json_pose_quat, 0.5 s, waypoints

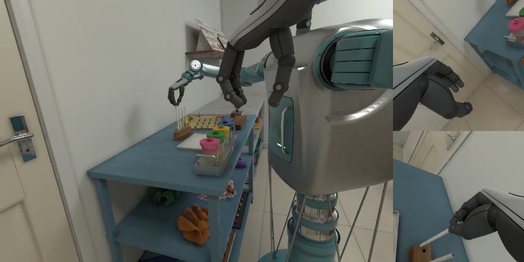R 517 -475 210, 12 6 -99, 89 44 14, 0, tips 16 41 124, 21 53 125, 4 55 126. L 299 337 331, 0 0 -100, -87 50 0, 34, tips 15 -22 124, 21 -71 125, 5 -72 126. Base. Camera 382 656 378, 3 -96 -28, -100 -1 -7
{"right": {"position": [0.517, -0.475, 0.210], "rotation": [0.038, 0.526, 0.848, 0.057], "gripper": 0.000, "thumb": [0.016, 0.041, 0.124], "index": [0.021, 0.053, 0.125], "middle": [0.004, 0.055, 0.126]}, "left": {"position": [0.299, 0.337, 0.331], "rotation": [0.000, 0.500, -0.866, 0.001], "gripper": 0.034, "thumb": [0.015, -0.022, 0.124], "index": [0.021, -0.071, 0.125], "middle": [0.005, -0.072, 0.126]}, "base": [0.000, 0.000, 0.000]}

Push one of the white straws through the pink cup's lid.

{"right": {"position": [0.448, -0.305, 0.262], "rotation": [0.027, 0.341, 0.938, 0.064], "thumb": [0.016, 0.045, 0.123], "index": [0.021, 0.052, 0.124], "middle": [0.004, 0.052, 0.125]}, "left": {"thumb": [0.015, -0.023, 0.124], "index": [0.021, -0.071, 0.126]}}
